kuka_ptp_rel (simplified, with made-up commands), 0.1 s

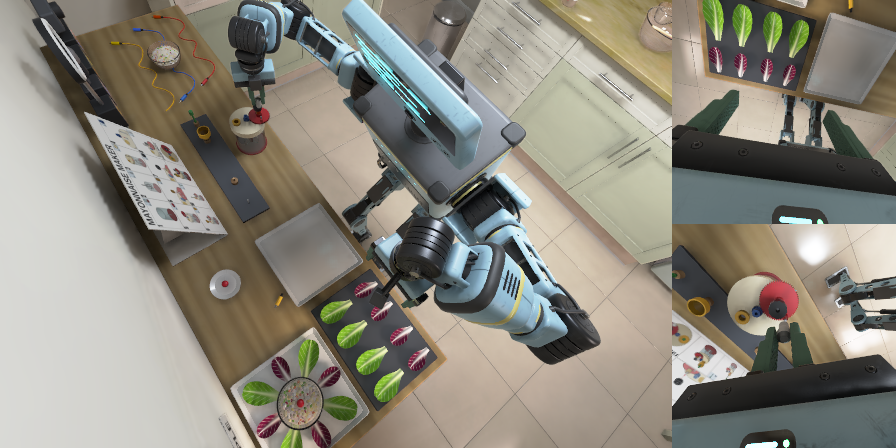R joints 122 84 -66 122 -73 113 -26, 356 -417 1062, 0 1 -100, -93 38 0, 17. L joints 158 48 -92 105 124 -108 62, 413 240 1183, 0 0 -100, 0 -100 0, 110. Torso joints 392. Base. Camera 641 256 1819, -30 -26 -92, -81 58 10

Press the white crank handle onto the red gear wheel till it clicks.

R: PTP_REL {A1 -0.67, A2 -0.07, A3 -0.01, A4 0.46, A5 -0.32, A6 -0.61, A7 -3.62}
R: GRIP(0.0)
